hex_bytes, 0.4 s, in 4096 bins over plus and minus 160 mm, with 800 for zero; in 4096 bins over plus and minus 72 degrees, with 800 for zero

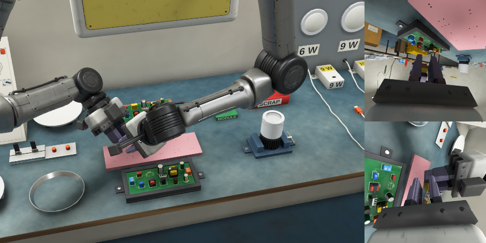R -134 766 844, -56 71 42, -58 -70 42, 19. L -153 782 870, 57 71 -42, 60 0 80, 17. Base. Camera 1703, 0 64 77, 100 0 0

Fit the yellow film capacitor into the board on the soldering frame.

7FE802806800800800FFF800800800800800800FFF800800800
